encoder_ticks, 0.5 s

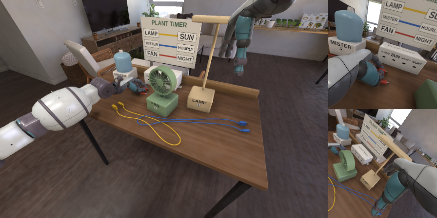R joints 132 53 -66 122 74 -98 64, 672 -172 304, 0 0 -100, 100 0 0, 119, tips 21 -14 152, 30 130 154, 6 130 155. L joints 88 49 -56 91 64 -31 58, 916 174 7, 19 -72 -66, -98 -15 -12, 0, tips 25 -72 140, 30 -98 155, 9 -54 93. Torso joints 294. Base. Camera 258 6 451, 75 5 -66, 7 -100 0
3547,2647,1294,3432,2887,932,2776,119,21,-14,152,30,130,154,6,130,155,3046,2602,1410,3084,2781,1693,2709,0,25,-72,140,30,-98,155,9,-54,93,294,0,0,2048

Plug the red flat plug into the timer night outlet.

3547,2647,1294,3432,2887,932,2776,119,21,-14,152,30,130,154,6,130,155,3050,2602,1411,3079,2792,1693,2700,0,25,-66,146,30,-94,155,9,-54,93,294,0,0,2048
